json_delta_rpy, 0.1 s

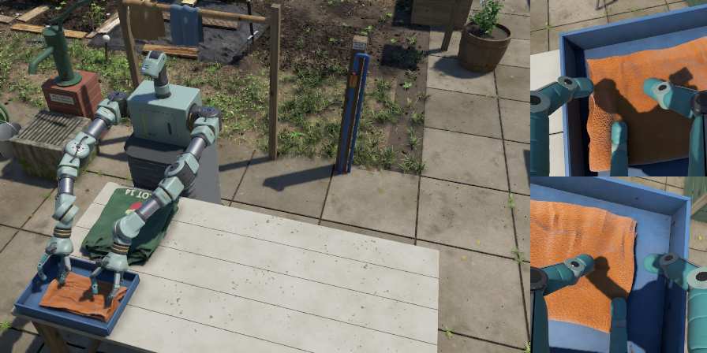R 824 -103 57, 66 1 -75, -22 -95 -21, 56, tips 0 -36 147, 31 18 146, -31 18 147. L 837 110 58, 73 -8 -68, 18 -94 30, 56, tips 0 36 146, 31 -18 146, -31 -17 146. Base. Camera 1623 906 1523, -71 -20 -68, -27 96 1

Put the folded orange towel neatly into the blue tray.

{"right": {"position": {"x": -0.1, "y": -0.7, "z": 1.2}}, "left": {"position": {"x": -0.2, "y": 1.5, "z": 1.1}, "grip": 0.40}}
